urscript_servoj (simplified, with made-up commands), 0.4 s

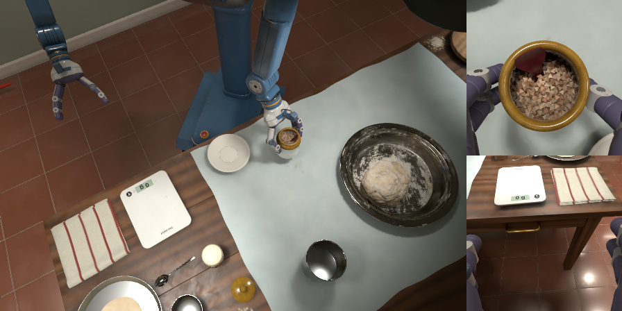R joints 138 56 112 76 -23 -75, 580 -287 187, 65 56 -51, 67 -74 5, 126, tips 0 -75 146, 12 74 147, -12 74 147. L joints 129 12 124 62 35 78, 475 366 98, 25 45 -86, 87 -49 0, 69, tips 0 43 145, 12 -43 147, -12 -43 146. Torso joints 742. Camera 984 389 997, -41 -17 -90, -29 95 -5
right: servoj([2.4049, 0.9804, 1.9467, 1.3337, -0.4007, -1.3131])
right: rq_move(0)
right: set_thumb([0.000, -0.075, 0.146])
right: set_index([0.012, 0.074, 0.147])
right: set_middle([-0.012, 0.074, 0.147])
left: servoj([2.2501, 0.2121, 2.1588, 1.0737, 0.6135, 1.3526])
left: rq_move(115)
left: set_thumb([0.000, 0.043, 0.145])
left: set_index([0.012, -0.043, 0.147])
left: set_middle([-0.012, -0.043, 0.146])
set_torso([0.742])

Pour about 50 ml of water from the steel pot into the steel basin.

right: servoj([2.4057, 0.9814, 1.9490, 1.3369, -0.4003, -1.3179])
left: servoj([2.2159, 0.0542, 2.2997, 1.1221, 0.6043, 1.7275])
left: rq_move(144)
left: set_thumb([0.000, 0.022, 0.142])
left: set_index([0.012, -0.026, 0.145])
left: set_middle([-0.012, -0.026, 0.145])
